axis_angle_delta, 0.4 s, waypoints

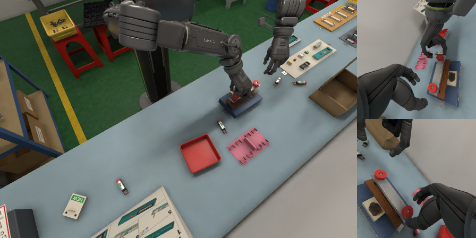R 539 16 124, 0 0 -100, 99 16 0, 40, tips 13 13 104, 20 66 105, 5 66 105, -9 34 55, -18 32 50. L 542 164 172, 0 0 -100, -73 69 0, 40, tips 13 -13 104, 20 -66 105, 5 -66 105, -8 -34 56, -18 -32 50. Base. Camera 703 -424 675, -36 28 -89, 63 78 -1

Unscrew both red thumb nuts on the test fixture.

right position: 0.0 0.0 0.0; gripper: 4.1; thumb: 0.0 -0.1 0.0; index: 0.0 0.0 0.0; middle: 0.0 0.0 0.0; ring: 0.0 0.0 0.0; little: 0.0 0.0 0.0
left position: 0.5 -2.1 -4.2; rotation: -0.01 -0.01 -1.00 31.5; gripper: 4.1; thumb: 0.0 0.1 0.0; index: 0.0 -0.1 0.0; middle: 0.0 0.0 0.0; ring: 0.0 0.0 0.0; little: 0.0 0.0 0.0
